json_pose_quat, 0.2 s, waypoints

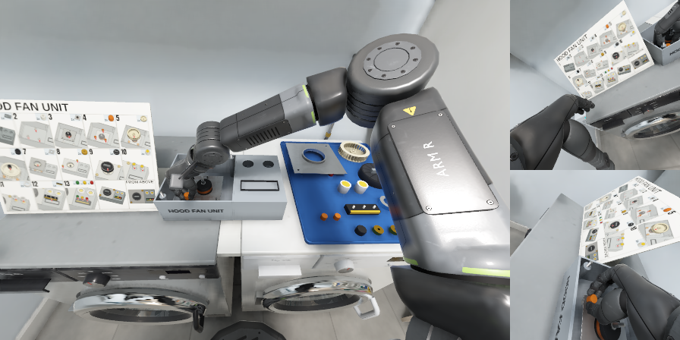R 506 33 47, 0 0 -100, 64 77 0, 10, tips 16 34 124, 24 57 125, 6 59 125, -10 42 58, -22 41 53. L 331 422 204, 0 0 -100, -100 9 0, 96, tips 15 12 123, 21 -106 124, 4 -106 125, -13 -107 122, -28 -104 102. Base. Head -20 35. Camera 142 -28 445, 69 -28 -67, -34 -94 5
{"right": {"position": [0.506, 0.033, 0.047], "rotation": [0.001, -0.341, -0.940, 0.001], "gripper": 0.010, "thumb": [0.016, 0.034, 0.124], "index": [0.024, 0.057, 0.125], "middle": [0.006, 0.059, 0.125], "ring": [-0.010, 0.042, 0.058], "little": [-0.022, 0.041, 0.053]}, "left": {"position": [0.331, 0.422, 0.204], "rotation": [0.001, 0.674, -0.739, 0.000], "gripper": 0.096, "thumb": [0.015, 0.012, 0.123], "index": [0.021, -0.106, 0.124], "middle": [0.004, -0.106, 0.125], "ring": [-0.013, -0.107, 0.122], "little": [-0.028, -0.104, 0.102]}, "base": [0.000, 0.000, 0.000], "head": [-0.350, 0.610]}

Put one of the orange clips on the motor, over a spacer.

{"right": {"position": [0.506, 0.034, 0.041], "gripper": 0.000, "thumb": [0.016, 0.041, 0.122], "index": [0.023, 0.053, 0.124], "middle": [0.006, 0.055, 0.123], "little": [-0.021, 0.041, 0.053]}, "left": {"rotation": [0.000, 0.674, -0.739, 0.001]}}
